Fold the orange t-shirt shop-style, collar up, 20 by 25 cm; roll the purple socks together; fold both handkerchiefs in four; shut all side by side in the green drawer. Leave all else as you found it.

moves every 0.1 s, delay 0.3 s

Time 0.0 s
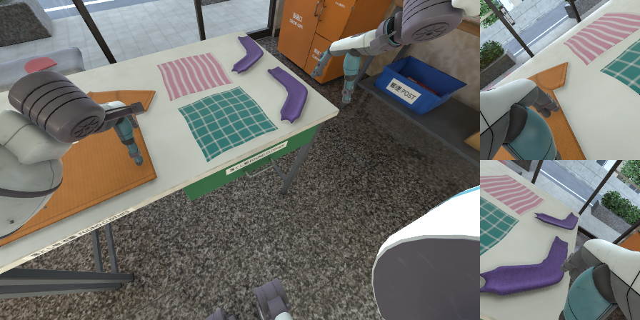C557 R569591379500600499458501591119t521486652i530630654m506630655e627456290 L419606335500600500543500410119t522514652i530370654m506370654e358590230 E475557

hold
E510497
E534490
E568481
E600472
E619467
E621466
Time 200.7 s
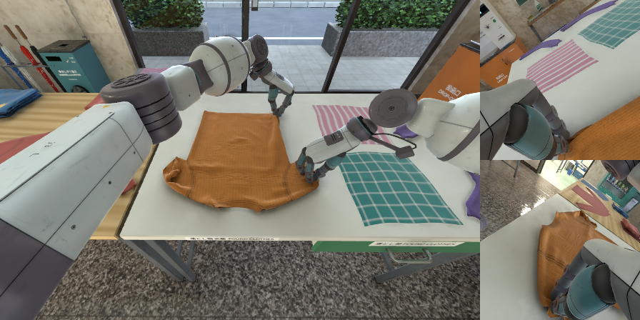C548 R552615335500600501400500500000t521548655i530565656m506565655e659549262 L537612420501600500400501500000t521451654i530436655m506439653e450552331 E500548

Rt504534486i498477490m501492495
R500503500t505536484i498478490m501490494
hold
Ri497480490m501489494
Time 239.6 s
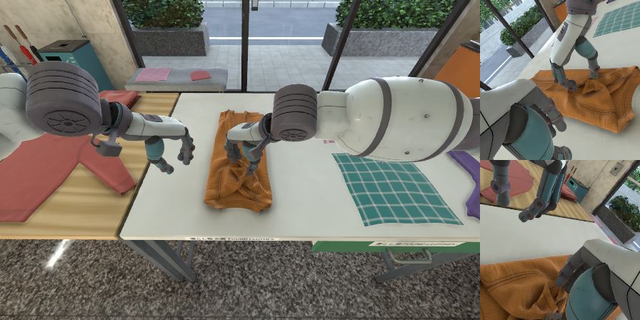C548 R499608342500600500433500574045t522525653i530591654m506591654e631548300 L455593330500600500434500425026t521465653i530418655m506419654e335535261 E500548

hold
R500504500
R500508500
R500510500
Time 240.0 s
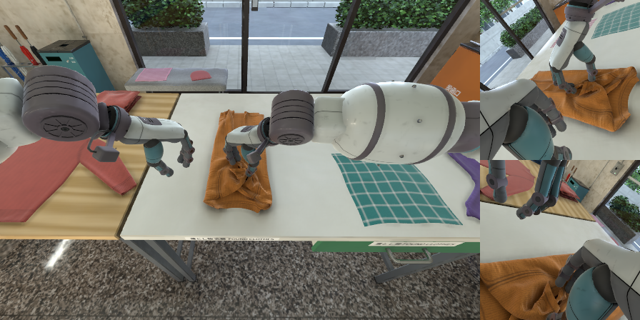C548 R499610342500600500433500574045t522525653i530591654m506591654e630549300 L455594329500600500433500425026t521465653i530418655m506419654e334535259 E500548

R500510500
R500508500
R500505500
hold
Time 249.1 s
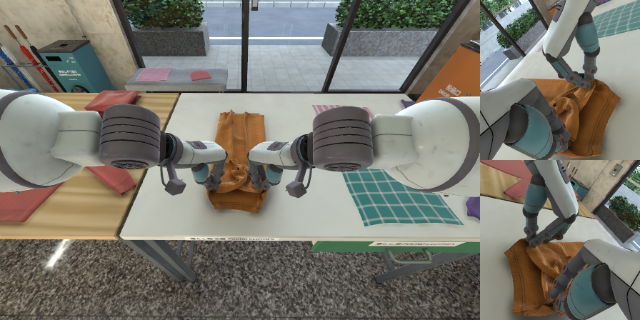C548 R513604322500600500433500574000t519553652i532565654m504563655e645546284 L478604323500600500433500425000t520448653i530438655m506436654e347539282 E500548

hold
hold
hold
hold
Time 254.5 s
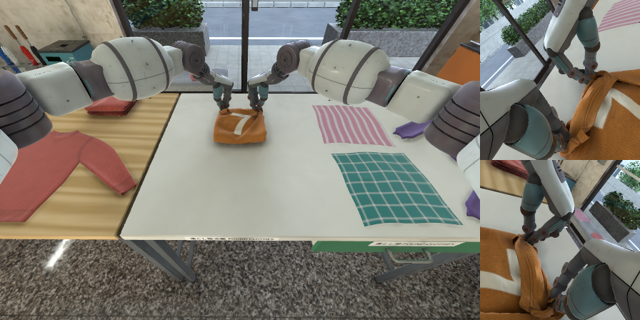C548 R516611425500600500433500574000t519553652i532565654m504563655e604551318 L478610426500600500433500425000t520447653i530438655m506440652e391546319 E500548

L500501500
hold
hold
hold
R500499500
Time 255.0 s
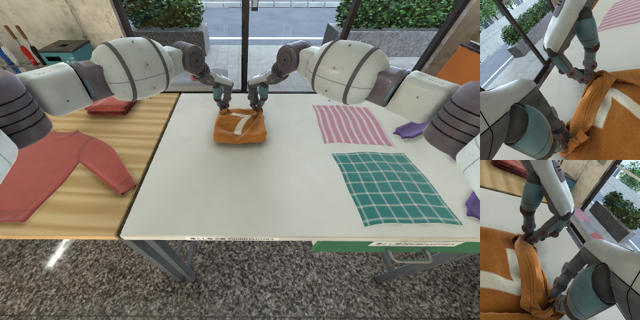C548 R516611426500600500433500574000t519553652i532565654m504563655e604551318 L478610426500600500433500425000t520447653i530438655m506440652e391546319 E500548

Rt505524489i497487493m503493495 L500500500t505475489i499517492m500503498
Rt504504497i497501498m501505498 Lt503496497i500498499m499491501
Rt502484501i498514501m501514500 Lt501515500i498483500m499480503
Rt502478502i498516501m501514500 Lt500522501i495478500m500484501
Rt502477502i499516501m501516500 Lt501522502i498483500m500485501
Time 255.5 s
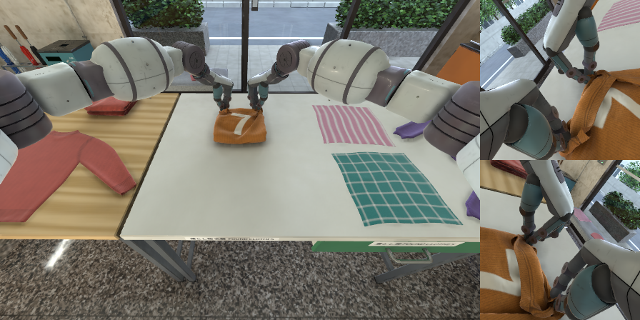C548 R516611426500600500433500574000t519554652i532566654m505564655e604551318 L478610426500600500433500425000t521446652i534440654m506439653e391546319 E500548

R500499501t501483500i500507500m500509500 L499498501t500515501m500493500
R501497502t501493500m500504500 L499497502t500510500
R501493503t500501500i500499500 L499494503t500506500
R502490503t500505500i500499500 L498490503t500501500
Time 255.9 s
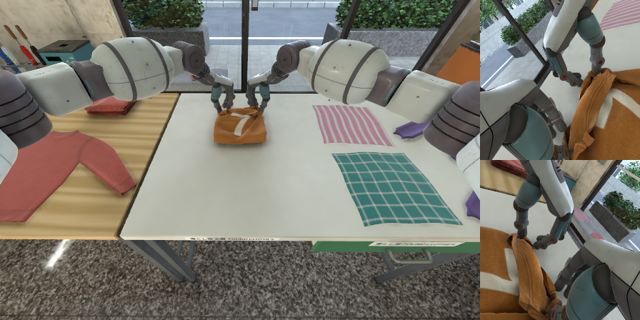C548 R516611426500600500433500574030t521532653i530584655m506582654e604551318 L478610426500600500433500425026t521466653i530418654m506419654e391546319 E500548

R503484503 L497483504t500496500
R505479502e502489500 L495479503
R507474499t499501500e506486498 L493474500
R508473495e510485496 L491472495
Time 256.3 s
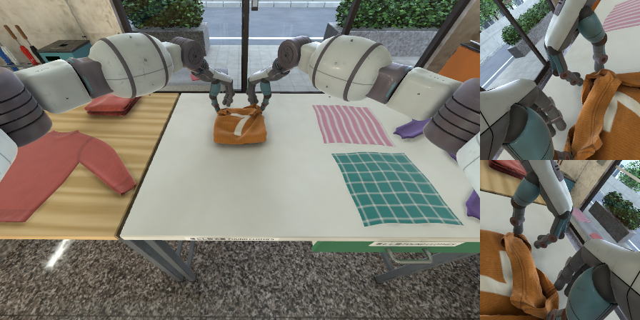C548 R517608427500600500433500574032t522531653i530584655m506584654e604550318 L477607427501600500433500425034t521472653i530417654m506417654e391545319 E500548

R509475489 L490476489
R508481486 L489482486e484488492
R505489490 L493489490
hold
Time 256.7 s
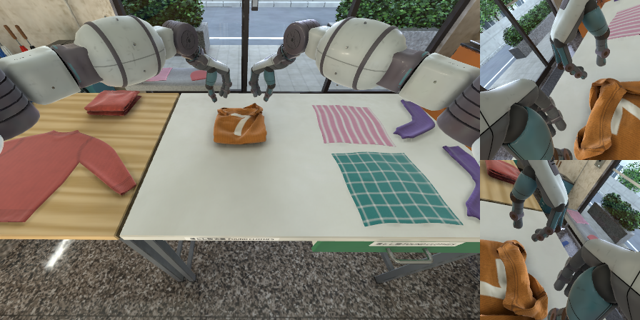C548 R520596426500600501433500574030t521533653i530583655m506584654e606544317 L474596426500600500433500425031t521468653i530417654m506417654e389541318 E500548

hold
hold
hold
hold
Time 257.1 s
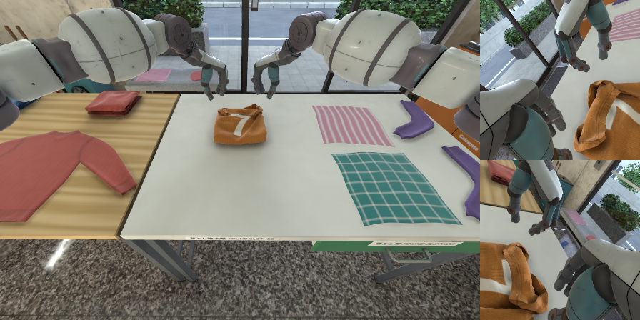C548 R522593422500600501433500574030t521533653i530583655m506584654e611542315 L472593423500600500433501425030t521468653i530417654m506417654e384538316 E500548

R500499499 L500498499
R500499499 L500498500
R500499500
L500499500
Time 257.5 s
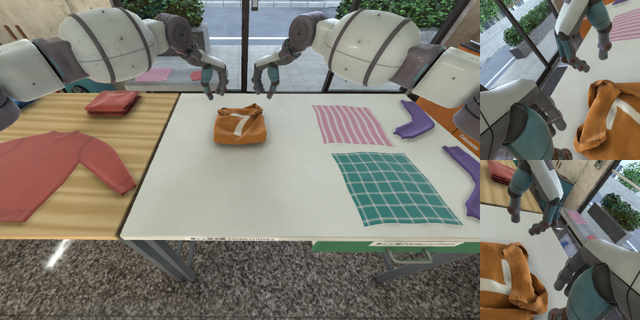C548 R522593422500600500433500574030t521533653i530583655m506584654e610542315 L472593423500600500433500425030t521468653i530417654m506417654e384538316 E500548

hold
hold
R496499498502503501500t500496500i500503500m500503500 L496500499
R492499497504505503500t500493500i500507500m500507500 L492501498
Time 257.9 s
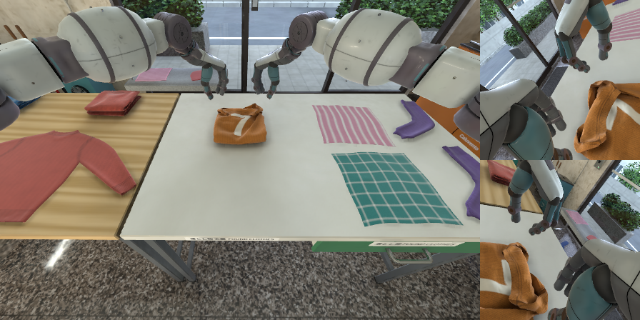C548 R522593422500600500433500574030t521533653i530583655m506584654e610542315 L472592423500600500433500425030t521468653i530417654m506417654e384537316 E500548

R489498495506508504500t500490500i500510500m500510500 L489501497
R487498493508510504500t500489500i500511500m500511500 L487501496
R485497492509510505500t500489500i500511500m500511500 L485501496
R483497493509510506500t500490500i500510500m500510500 L485501496
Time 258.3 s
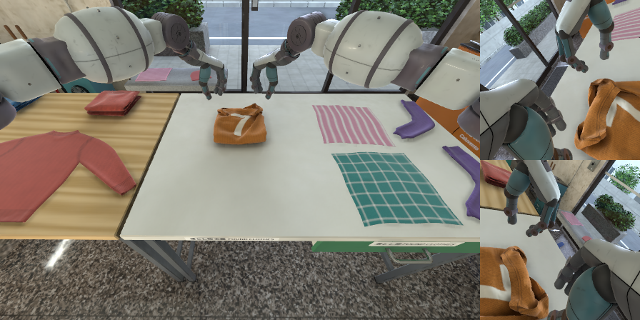C548 R519592422497600504437495578040t521528653i530588655m506588654e612542314 L470592422500600500433500425030t521468653i530417654m506417654e383538315 E500548

R484497493509511505500 L484501496
R483498493509511505500 L484501496
R483498493509511505500e501511499 L484501495e490497493
R483500492509511505500e498514500 L484501495
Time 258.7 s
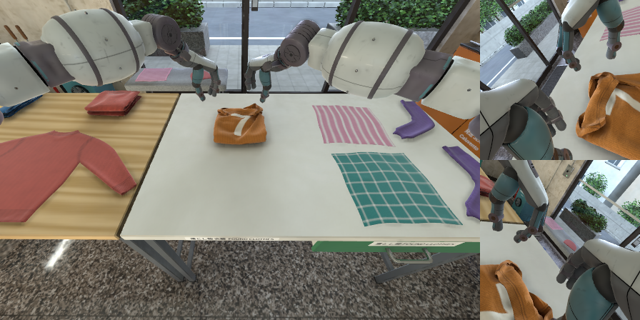C548 R513591419492598518451481585066t521515653i530601655m506601654e616543312 L464592421500600500433500425030t521468653i530417654m506417654e378539312 E500548

R483502492509511505500 L485501496
R484507493510511504500 L485501496
R485512494510510503500 L485501496
R487514494509509502500 L487501497
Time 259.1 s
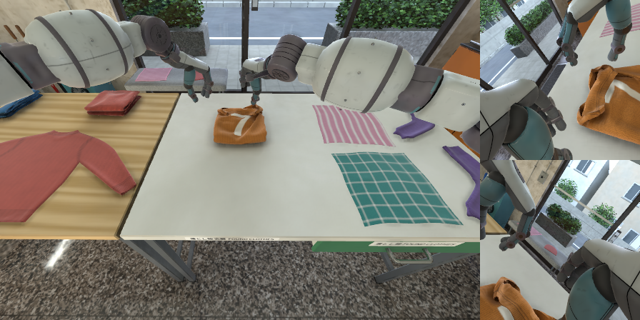C548 R505590417489594532467466588069t521513653i530603655m506603654e616548311 L457593419500600500433500425030t521468653i530417654m506417654e374538309 E500548

R490514495507507502500 L490501498
R493511496505505501500 L493500498
R497506498503503500500
R499501500501501500500 L499500499
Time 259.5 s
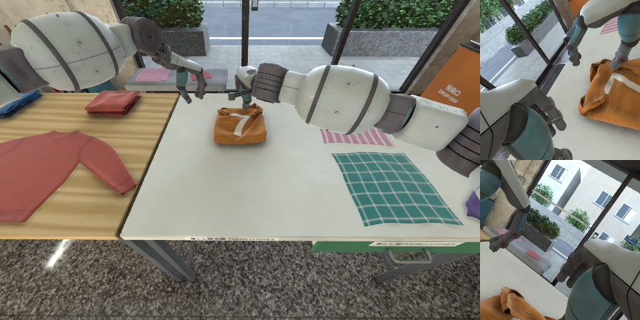C548 R499594414490588546482453586069t521513653i530603655m506603654e613559311 L451593417500600500433500425030t521468653i530417654m506417654e370539306 E500548

hold
R500501500
hold
hold
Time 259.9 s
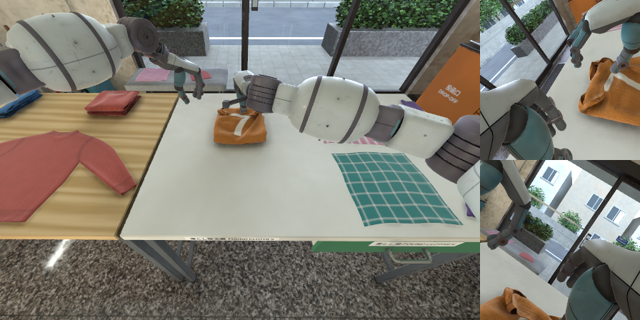C548 R498596414491586550485449585069t521513653i530603655m506603654e611564312 L449593417500600500433500425030t521468653i530417654m506417654e368539305 E500548

R500501500 L500500501
Re500497501 L500501501
R500501500
hold
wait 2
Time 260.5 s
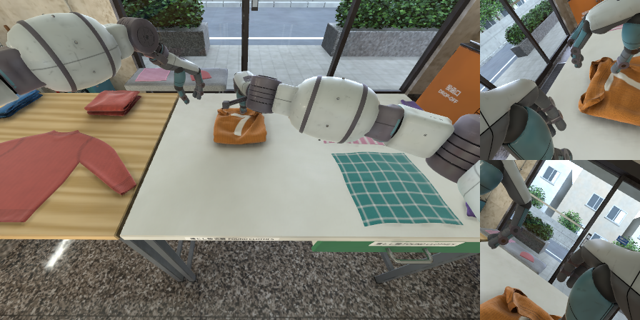C548 R498596414491586550485450585069t521513653i530603655m506603654e611563312 L449593417500600500433500425030t521468653i530417654m506417654e368539305 E500548

R500508502
R500515504
R500518506
R500514508
R500510510e496502502
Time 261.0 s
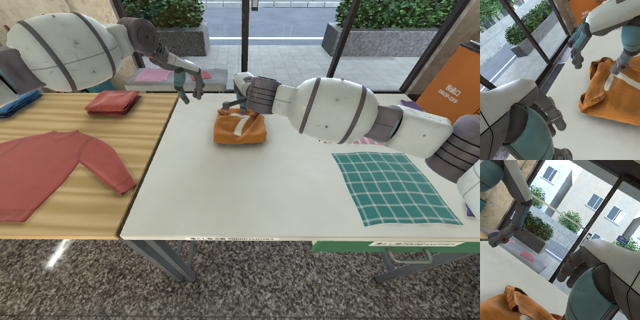C548 R498598414491586549485450585069t521513653i530603655m506603654e611564312 L449593417500600500433500425030t521468653i530417654m506417654e369539305 E500548

R500506511e495499503
R500502513e495498503
R501498513
R500495513
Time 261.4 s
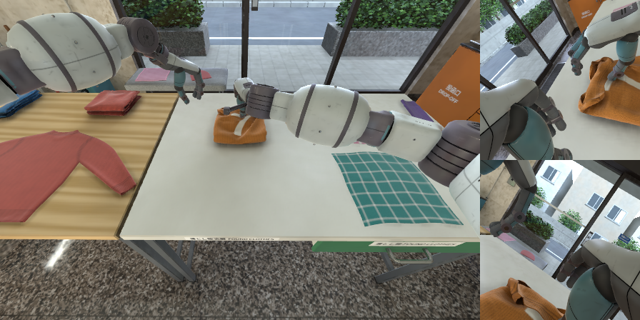C548 R498604418491586549485450585069t521513653i530603655m506603654e609567312 L449593417500600500433500425030t521468653i530417654m506417654e368539305 E500548

R500491512
R500489510
R500488508
R500493504
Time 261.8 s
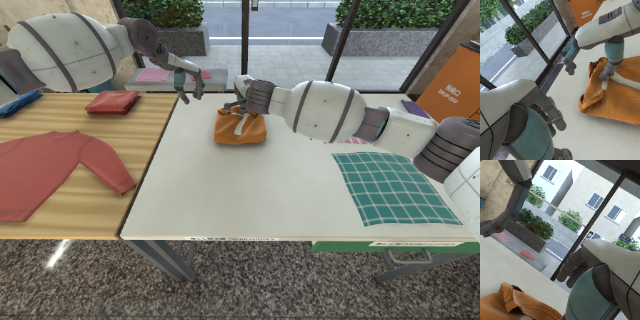C548 R498603424491587549485450585069t521513653i530603655m506603654e606566313 L449594417500600500433500425030t521468653i530417654m506417654e368539305 E500548

hold
hold
hold
R500499500
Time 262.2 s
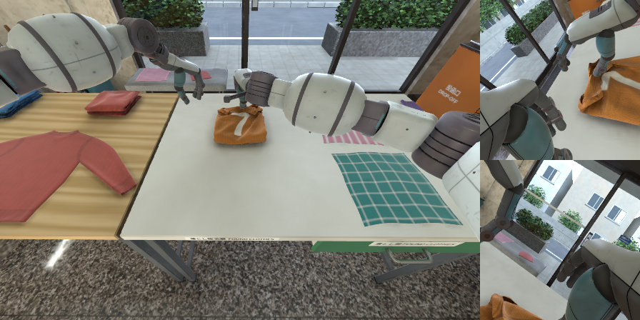C548 R498599426491587549485450585069t521513653i530603655m506603654e605564315 L449593417500600500433500425030t521468653i530417654m506417654e369539305 E500548

hold
R500499501
hold
hold
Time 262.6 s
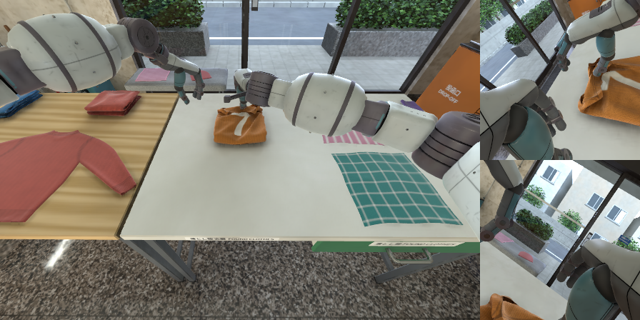C548 R498599426491586550485450585069t521513653i530603655m506603654e605564315 L449593417500600500433500425030t521468653i530417654m506417654e369539305 E500548

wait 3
R504498498498498499500t500504500i500498500m500498500 L505500499
R508496496495495498500t500508500i500494500m500494500 L509501498
R512494495493492498500t500511500i500491500m500491500e515477497 L514502496
R514494494491491498500t500511500i500489500m500490500 L517502496
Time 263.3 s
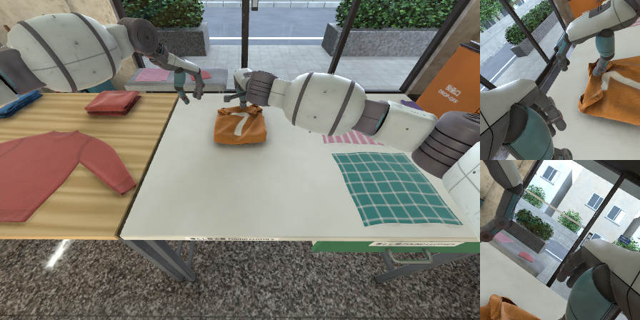C548 R498599426491586550485450585069t521513653i530603655m506603654e605564315 L449593417500600500433500425030t521468653i530417654m506417654e369539305 E500548

R516492493490490497500t500510500i500489500m500489500 L518502496e506496505
R516492493489489497500t500509500i500489500m500489500 L518502496
R515493493489489497500t500501500i500498500m500499500 L519502496
R513496492489489496500t501512497i500491498m500496498 L520503497
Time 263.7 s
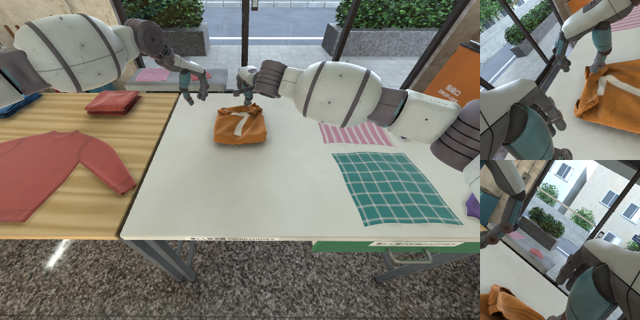C548 R502597424490591540475458587051t521523653i530594655m506595654e610556314 L455594416500600500433500425030t521468653i530417654m506417654e370539306 E500548

R511498492490489495500t501500500i500498500m500498500 L520503498
R509500492491489495500t500499500i500499500m500499500 L519503498
R508502491491489495500t501508499i500494499m500497500 L519503497
R507504491491489495500t500499500i500500501m500499500e498489502 L520503497
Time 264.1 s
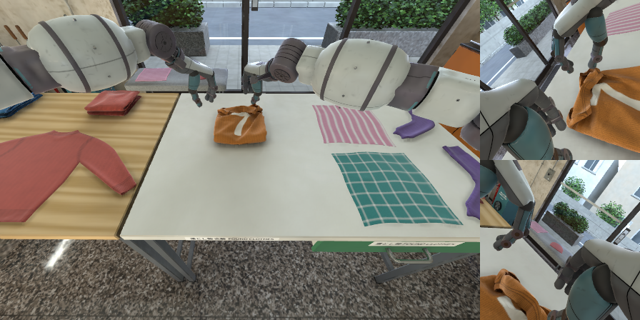C548 R509595420490596524459474587035t521531653i530585654m506587654e615545312 L463595414500600500433500425030t521468653i530417654m506417654e373539308 E500548

R506503492492489495500t500502500i500499500 L518503498e510497507
R505502492492490495500t499495501i500504501m500500501 L515502499
R504502494494493496500i500502500 L513501499500500500500
R503503495495495497500 L510503498
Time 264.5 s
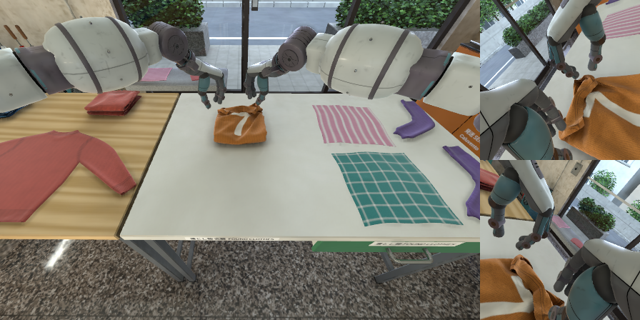C548 R513596416494599510443488582024t522537652i530579654m506584654e616539312 L471596413500600500433500425030t521468653i530417654m506417654e377539311 E500548

hold
hold
hold
R500500500
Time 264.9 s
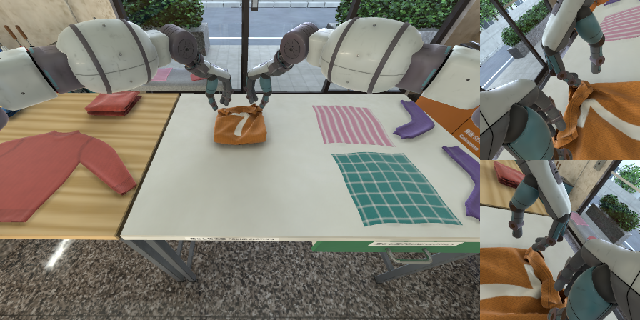C548 R515597412499600501434499575030t521533653i530583655m506584655e614538313 L477598413500600500433500425030t521468653i530417654m506417654e380539313 E500548

Rt500501500i500498500m500498500 L501500500t500499500i500501500m500502500
R499502500500503500500t500505500i500495500m500494500 L502502500t500496500i500504500m500505500
R498504500500506500500 L503504500
R496505500500510500500i500496500 L505506500t500496500i500504500
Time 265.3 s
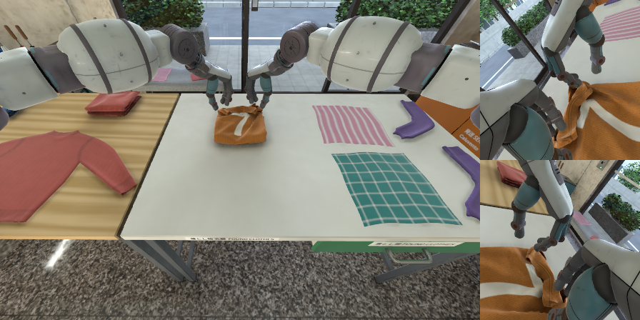C548 R515597412500600500433500575030t521533653i530583655m506584655e614538313 L477597413500600500433500425030t521468653i530417654m506417654e380539313 E500548

R496506500500512500500m500498499 L506508500t500501500i499500500
R496507499500513500500t500508498i500494498m500497498 L507509500t500495499i499504499m500502499
R496508500500514500500t500501500i500499500m500500499 L506509500t500500501i500501500m500501500
R495509500500513500500t500503499i500498499m500499500 L505509500t500499500
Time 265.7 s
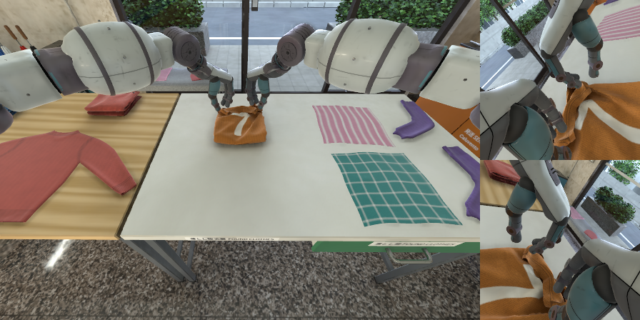C548 R514599412500600500442500581020t522537653i530578655m506578655e613538314 L479599413500600500433500425022t522464653i530421654m506422654e381540314 E500548

R496512500500512500500t501505499i500496499m500498500e495500503 L503510500t501493498i500505499m500503499
R498515501500509500500t500498501i500502501m500501501 L502511501t500499500i500500501m500499500
R498516502 L501511501i500499500m500499500e502502501
R499513502500502500500 L501509500
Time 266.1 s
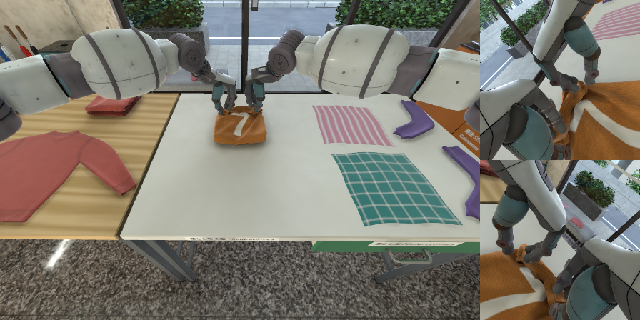C548 R512603412499600500459500591014t522541652i530575654m506577654e611538315 L481603413500600500433500425020t521463653i530423654m506423654e382542315 E500548

R499509501 L501506500
R500505500
hold
R500500500
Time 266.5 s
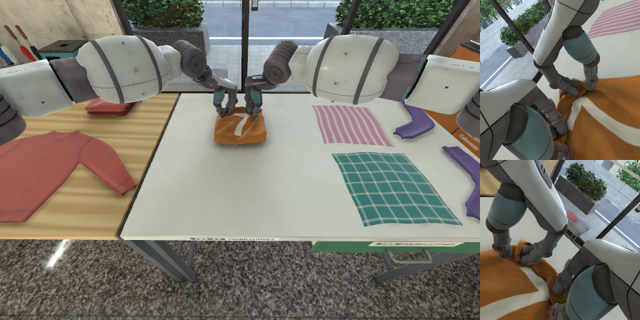C548 R511608413499600500465500594018t521539653i530577655m506577654e610540316 L482608413500600500433500425019t522462653i530423654m506422654e383543315 E500548

hold
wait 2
R500502501t500503500i500496500m500497500 Lt500497500i500502500m500502500
R500503501t500505500i500494500m500495500 L500501501t500495500i500503500m500504500
R500502501t500505500i500494500 Lt500495500i500504500
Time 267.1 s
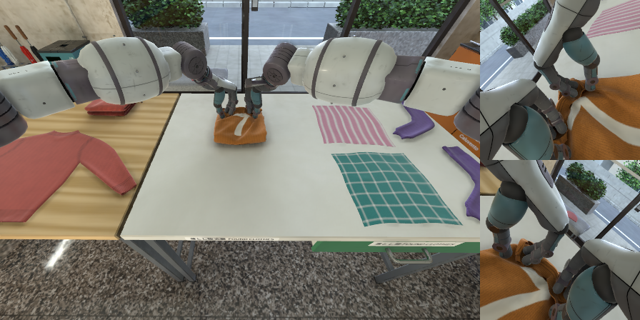C548 R511609413499600500465500594018t521539653i530577655m506577654e609541316 L482608413500600500433500425019t522462653i530423654m506422654e383544315 E500548

R500501502t500505500i500493500m500495500 L501501501t500495500i500504500m500504500
R500500502t500504500i500494500m500495500 L501500501t500496500i500504500m500504500
Rt500504500i500493499m500495500 L501500502t500496500i500504500m500504500
R500500501t500504500i500493499m500495500 Lt500496500i500504500m500505500
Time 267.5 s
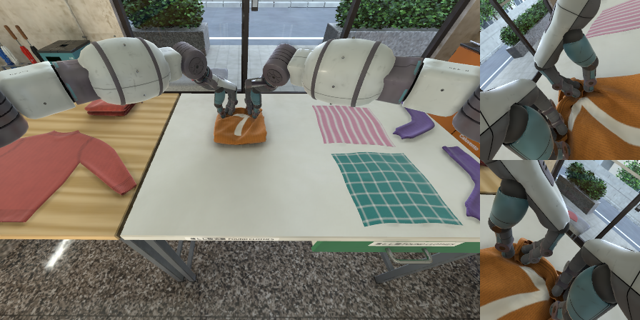C548 R511610413499600500465500594008t522543653i530571655m506573654e609541316 L482608413500600500433500425011t522457653i530426654m506426654e384544315 E500548

Rt500505500i500494499m500495500 Lt500496500i500504500m500505500
Rt500506500m500495500 Lt499496500i500504500m500505500
Rt500507499m500495500 Lt499495500i500505500m500505500
Rt500507499m500498500 Lt500495500i500505500m500505500
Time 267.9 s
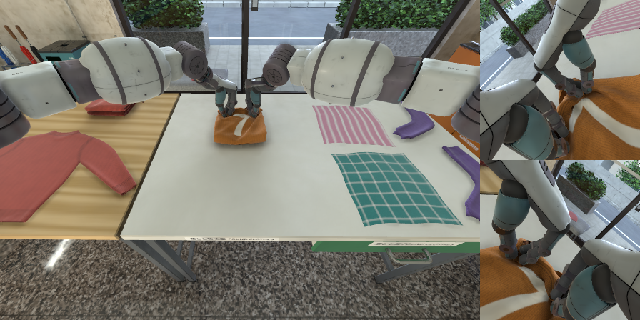C548 R511610414499600500465500594000t522547654i530565655m506567655e609541316 L482608414500600500433500425001t522453653i530431654m506431654e384544315 E500548

Rt502515495i499490496m500496498 Lt500494500i500506500m500505500
Rt503526490i499483493m501493496 Lt500497499i500503499m500501499
Rt505534484i498477489m501490494 Lt501484494i499510496m501505497
Lt503472489i499518493m501509496
